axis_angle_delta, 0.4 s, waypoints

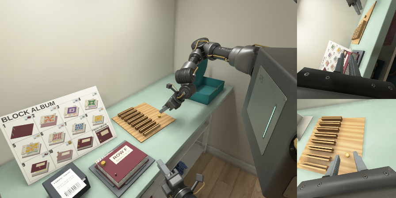R 502 -345 74, 67 -11 -73, -16 -99 0, 40. L 416 43 72, 73 -68 5, -7 -14 -99, 14. Base. Camera 299 459 620, 30 -82 -50, -95 -32 -5

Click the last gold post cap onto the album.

right position: 2.4 -0.3 -4.8; rotation: 0.98 -0.19 -0.09 0.4
left position: 0.0 0.0 0.0
base: 0.0 0.0 0.0
